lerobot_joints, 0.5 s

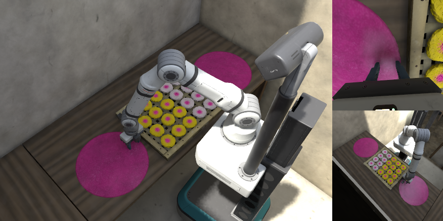R joints -37 46 111 -1 23 43, 457 292 13, 0 0 -100, -10 -99 0, 45. Torso joints 544. Base. Camera -155 822 1360, 36 -47 -80, -79 -62 1
{"j1.pos": -36.5, "j2.pos": 46.3, "j3.pos": 111.0, "j4.pos": -0.7, "j5.pos": 22.5, "j6.pos": 42.9, "grip.pos": 41, "t1.pos": 544.4, "forward.pos": 0.0, "left.pos": 0.0, "turn_left.pos": 0.0}

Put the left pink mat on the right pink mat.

{"j1.pos": -36.5, "j2.pos": 46.9, "j3.pos": 110.9, "j4.pos": -0.6, "j5.pos": 22.1, "j6.pos": 42.8, "grip.pos": 38, "t1.pos": 544.1, "forward.pos": 0.1, "left.pos": 0.0, "turn_left.pos": 0.0}
